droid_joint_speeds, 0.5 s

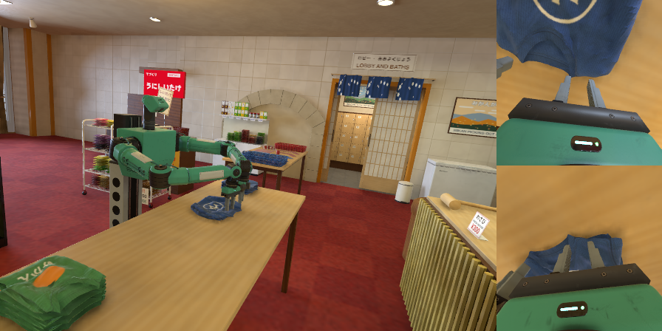R joints 80 22 -78 73 -101 95 65, 701 -109 60, -1 0 -100, -26 -97 0, 34. L joints 90 13 -96 66 93 -85 -119, 706 41 62, 0 1 -100, -13 99 1, 33. Torso joints 547. Base. Camera 1246 -1415 593, -33 92 -20, 93 35 10

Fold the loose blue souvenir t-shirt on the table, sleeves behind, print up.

[-0.08, -0.04, -0.02, -0.06, -0.06, -0.08, 0.27, 0.69, -0.09, -0.04, -0.02, -0.07, -0.05, 0.07, 0.22, 0.70, 0.001, 0.000, 0.000, 0.000]
